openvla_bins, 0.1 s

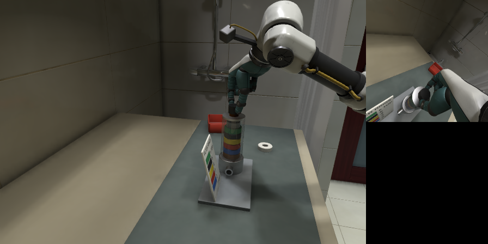R 131 -41 673, -11 94 34, -22 -35 91, 14, tips 15 27 124, 15 67 125, 6 44 63, -10 41 57, -21 41 52. Base. Camera 410, -1 -93 -37

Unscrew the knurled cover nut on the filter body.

128 128 128 128 92 114 1 128 128 128 128 128 128 128 128 128 128 129 128 128 128 128 128 128 128
